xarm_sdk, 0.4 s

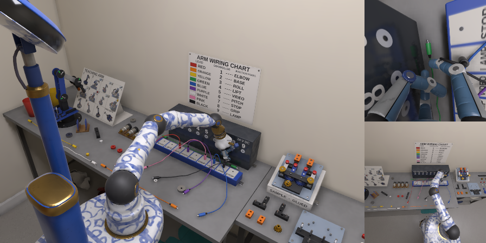R 734 -51 868, 28 -26 -92, -72 58 -38, 24, tips 0 28 102, 14 8 147, -14 7 147. Base. Camera -380 -597 1841, 67 52 -53, 62 -79 1
arm.set_servo_cartesian([733.6, -51.3, 868.0, -157.7, -1.1, -129.6])
arm.set_gripper_position(143)
arm.move_thumb(0.0, 28.3, 102.2)
arm.move_index(13.8, 7.9, 146.6)
arm.move_middle(-13.8, 7.4, 146.7)
base.move(0.0, 0.0, 0.0)

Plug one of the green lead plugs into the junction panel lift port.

arm.set_servo_cartesian([732.4, -57.8, 918.4, -157.7, -0.4, -129.7])
arm.set_gripper_position(141)
arm.move_thumb(0.0, 28.1, 101.8)
arm.move_index(13.8, 7.2, 145.8)
arm.move_middle(-13.7, 7.4, 146.7)
base.move(0.1, -0.1, 0.0)
